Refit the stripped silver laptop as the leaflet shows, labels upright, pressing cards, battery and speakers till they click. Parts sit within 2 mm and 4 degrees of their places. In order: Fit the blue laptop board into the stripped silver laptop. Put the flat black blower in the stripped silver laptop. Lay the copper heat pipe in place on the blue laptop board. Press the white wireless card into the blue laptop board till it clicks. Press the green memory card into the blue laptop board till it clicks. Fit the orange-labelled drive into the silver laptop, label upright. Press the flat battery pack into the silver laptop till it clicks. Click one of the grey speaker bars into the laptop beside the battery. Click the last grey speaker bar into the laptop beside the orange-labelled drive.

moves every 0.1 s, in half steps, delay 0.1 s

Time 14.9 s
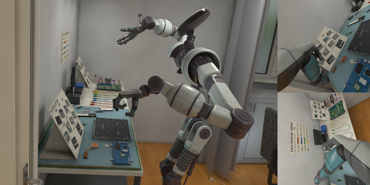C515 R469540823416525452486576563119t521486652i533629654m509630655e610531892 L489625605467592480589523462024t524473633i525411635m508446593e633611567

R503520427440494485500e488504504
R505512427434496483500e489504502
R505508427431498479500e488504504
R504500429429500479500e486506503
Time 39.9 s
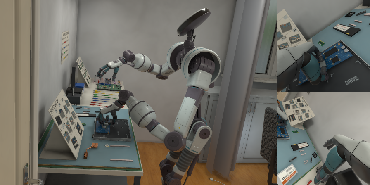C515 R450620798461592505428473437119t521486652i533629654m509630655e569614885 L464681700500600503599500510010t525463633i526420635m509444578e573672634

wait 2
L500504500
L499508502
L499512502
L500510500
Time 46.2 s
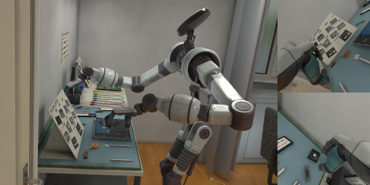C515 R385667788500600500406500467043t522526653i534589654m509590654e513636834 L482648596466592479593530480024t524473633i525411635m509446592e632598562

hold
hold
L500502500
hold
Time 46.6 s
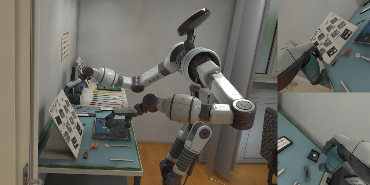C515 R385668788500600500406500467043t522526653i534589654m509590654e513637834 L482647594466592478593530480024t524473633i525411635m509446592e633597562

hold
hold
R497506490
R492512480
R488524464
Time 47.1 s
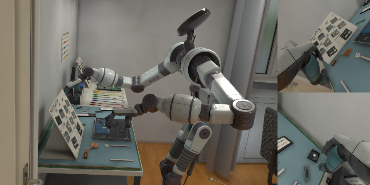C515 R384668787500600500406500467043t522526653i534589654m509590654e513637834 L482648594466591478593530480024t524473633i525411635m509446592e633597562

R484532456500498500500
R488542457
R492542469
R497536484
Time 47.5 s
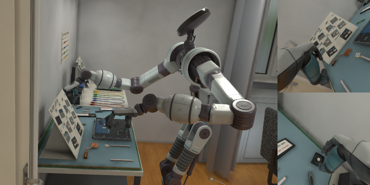C515 R382674779500600500406500466043t522526653i534590654m509590654e511638828 L482648594466592478593530480024t524473633i525411635m509446592e633597562

R500526494
R499518502
R499514502
hold
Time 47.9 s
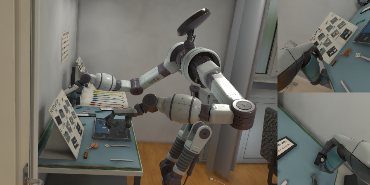C515 R381680777500600500406500466043t522526653i534590654m509590654e511640826 L482648594466591478593530480024t524473633i525411635m509446592e633597562

hold
Rt500502500i500499500m500499500
Rt500505500i500496500m500496500
hold
Rt500506500i500495500m500495500
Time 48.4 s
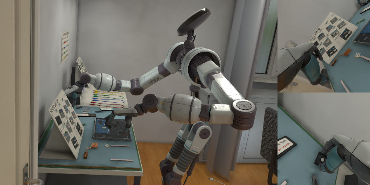C515 R381680777499600500406499466042t522527653i534589654m509589654e511640826 L483648594466592478593530480024t524473633i525411635m509446592e633597562

Rt500506500i500495500m501500500
Rt500506500i500495500
Rt500506500i499500500
Rt500505498i500497499m499497499
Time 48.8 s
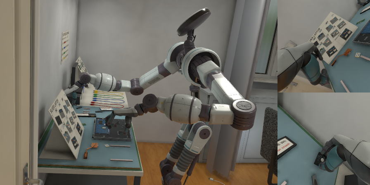C515 R381680777499600500406499466035t521532654i534585655m510589655e511640826 L483648594466592478593530480024t524473633i525411635m509446592e633597562

R500508500t501513496i499493498m499492498
Rt502522493i499488497m499488496
Rt503525493i499487497m499487496
hold
Rt503525493
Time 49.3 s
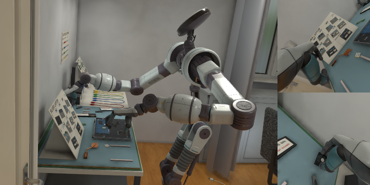C515 R381680777499600499406499466035t520532653i534584655m509588655e511640826 L483648594466591478593530480024t524473633i525411635m509446592e633597562

hold
hold
R502502501
R502500501
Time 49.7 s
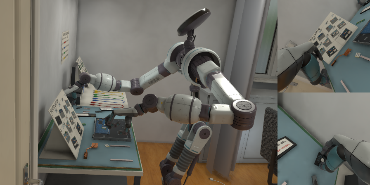C515 R381680777499600499406499466034t520531653i534584655m509588655e511640826 L483648594466591478593530480024t524473633i525411635m509446592e633597562

R502496501
R500490500
R500484500
R500482500
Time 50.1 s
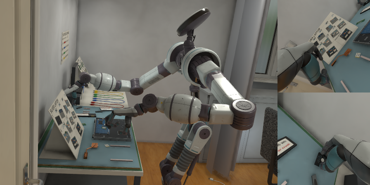C515 R381679777500600500406499466034t519532653i534583655m509588655e511640826 L482648594466591478593530480024t524473633i525411635m509446592e633597562

R500484500
R500484500
R500488500
hold
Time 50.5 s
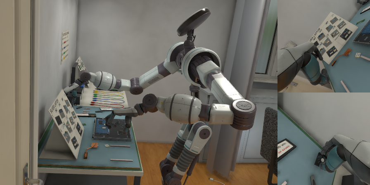C515 R381675777500600500406499466034t519532653i534583655m509588655e510639826 L482648594466591478593530480024t524473633i525411635m509446592e633597562

hold
R500500500
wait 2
R500492500
R501482498
R508466488
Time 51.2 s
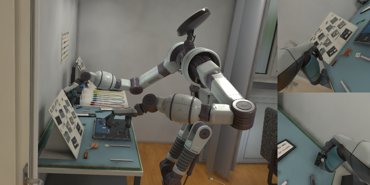C515 R381674777500600500406500466034t519532653i534583655m509588655e510639827 L482648594466591478593530480024t524473633i525411635m509446592e633597562

R522462474501502498500
R542470447501504498500
R559484425500506500500
R571496409500506500500
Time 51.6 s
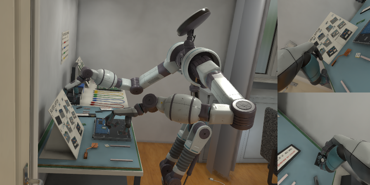C515 R387668770500600500405500467034t519532653i534583655m509588655e511639827 L482648594466591478593530480024t524473633i525411635m509446592e633597562

R574498406500506500500
R575500404501508498500
R576502402501508498500
R576502402500508500500
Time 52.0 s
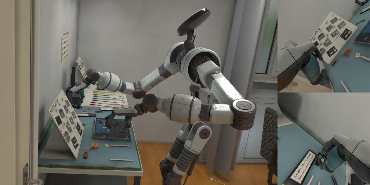C515 R402667752500600500404500473034t519532653i534583655m509588655e516646823 L482648594466592478593530480024t524473633i525411635m509446592e633597562

R576500402500510500500
R577502404501510498500
R575500404501510498500
R576500402501510498500
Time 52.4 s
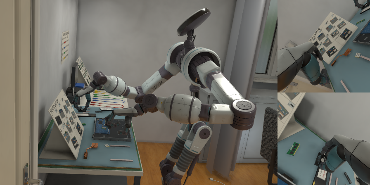C515 R417667732499600500402499479034t519532653i534583655m509588655e520654814 L482648594466591478593530480024t524473633i525411635m509446592e633597562

R576500402500510500500
R575500404500508500500e512526438
R577502404500508500500e510522436
R577502404501510498500e510522431
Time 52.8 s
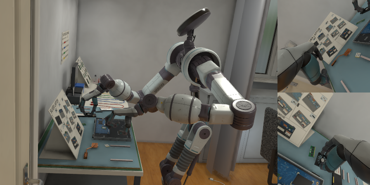C515 R432667713499600499401499486034t519532653i534583655m509588655e523660802 L482648594466592478593530480024t524473633i525411635m509446592e633597562

R577498402501510498500e512520424
R576500402501508498500e500506436
R575498404500506500500e487496448
R568500412502506501500e491498448
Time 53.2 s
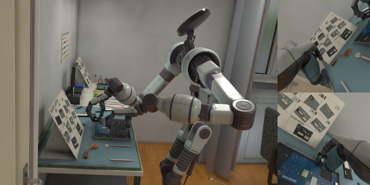C515 R447667694499600500400499492034t519532653i534583655m509588655e525663788 L482648594466591478593530480024t524473633i525411635m509446592e633597562

R563504420e505506440
R553500430500504500500e510506442
R546500442
R534504457
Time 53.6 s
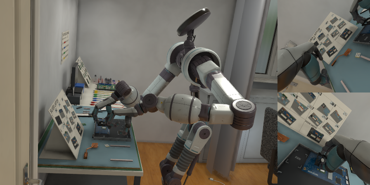C515 R459668678499600500400499496034t519532653i534583655m509588655e524664777 L482648594466592478593530480024t524473633i525411635m509446592e633597562

R524504468
R515510482499500497500
R508510490
R503508499
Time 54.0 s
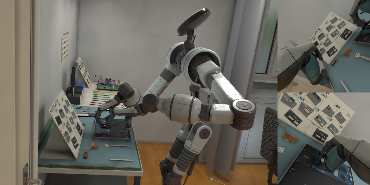C515 R464669672500600500400500496034t519532653i534583655m509588655e526665772 L482648594466591478593530480024t524473633i525411635m509446592e633597562

hold
hold
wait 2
R501500490
R502500477
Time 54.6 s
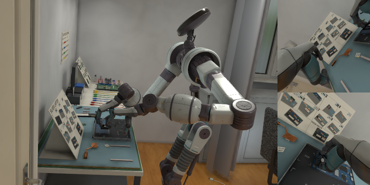C515 R464669672500600500400500496034t519532653i534583655m509588655e527665772 L482648594466591478593530480024t524473633i525411635m509446592e633597562

R503500456
R504502442
R507506434e493490449
R505512438
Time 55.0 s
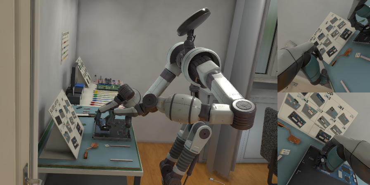C515 R465670665500600500400500496034t519532653i534583655m509588655e527664765 L482648594466591478593530480024t524473633i525411635m509446592e633597562

R502520458
R503526480
R501526496
R500518500
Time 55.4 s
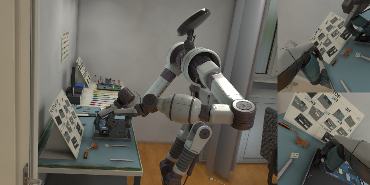C515 R465673656500600500400500496034t519532653i534583655m509588655e527663758 L482648594466592478593530480024t524473633i525411635m509446592e633597562

hold
R500504500
hold
hold
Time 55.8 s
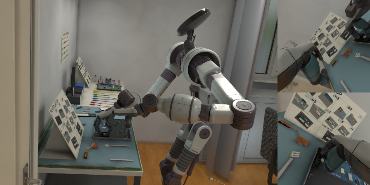C515 R466676656500600500400500496034t519532653i534583655m509588655e528664759 L482648594466591478593530480024t524473633i525411635m509446592e633597562

hold
R500502500
R500506500
R500508500
R500508500
